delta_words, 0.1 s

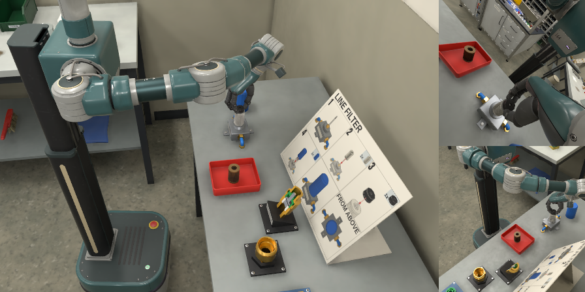R 84 849 1046, 0 100 -1, -90 0 -44, 21, tips 16 28 125, 24 64 126, 6 65 125, -10 42 56, -22 42 51. Base. Camera 968, 1 70 71, 100 -1 0

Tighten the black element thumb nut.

R left 1 away 1 tipaway 1 cw 31 close 15t502529489i498485495m500487495r500500500l500500500
